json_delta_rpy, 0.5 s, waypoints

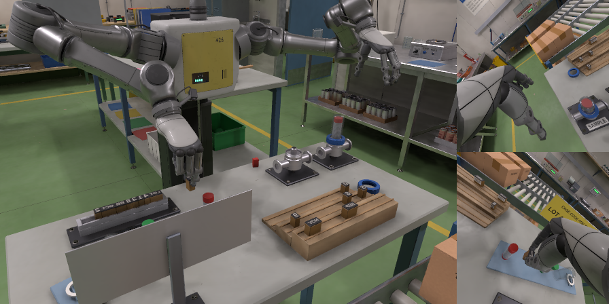R 630 -363 142, 0 0 -100, 100 -4 0, 5, tips 16 35 134, 18 64 135, 7 48 68, -11 47 60. L 598 311 273, 0 0 -100, -100 0 0, 104, tips 9 10 133, 25 -112 135, 7 -113 135, -11 -113 131. Base. Camera 1262 -680 548, -75 50 -44, 56 83 -1

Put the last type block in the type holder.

{"right": {"position": {"x": -92.6, "y": -168.5, "z": -1.3}, "rotation": {"roll": -0.2, "pitch": 0.3, "yaw": -0.4}, "grip": 0.00, "thumb": {"thumb_x": 1.3, "thumb_y": 14.4, "thumb_z": -4.7}, "index": {"index_x": 1.9, "index_y": -14.0, "index_z": -5.1}, "middle": {"middle_x": 0.0, "middle_y": 0.0, "middle_z": -0.1}, "ring": {"ring_x": 0.0, "ring_y": 0.1, "ring_z": 0.0}}, "left": {"position": {"x": 0.1, "y": -0.4, "z": 0.2}}, "base": {"forward": 0.0, "left": 0.1, "turn_left": 0.0}}
